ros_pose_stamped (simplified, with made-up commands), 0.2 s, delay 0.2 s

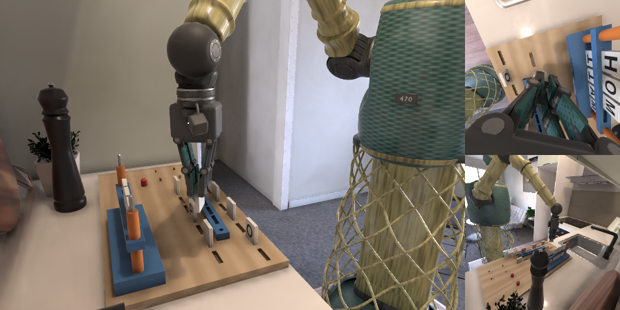R 845 -201 157, 0 0 -100, 50 -86 0, 7. Base. Camera 1230 186 381, -74 -60 -30, -63 78 0
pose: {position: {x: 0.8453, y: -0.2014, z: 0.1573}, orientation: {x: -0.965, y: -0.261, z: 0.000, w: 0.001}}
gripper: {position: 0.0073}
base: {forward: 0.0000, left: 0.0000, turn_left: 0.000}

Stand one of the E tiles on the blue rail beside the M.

pose: {position: {x: 0.8353, y: -0.2622, z: 0.2138}, orientation: {x: -0.989, y: 0.148, z: 0.000, w: 0.000}}
gripper: {position: 0.0000}
base: {forward: 0.0001, left: 0.0000, turn_left: 0.000}
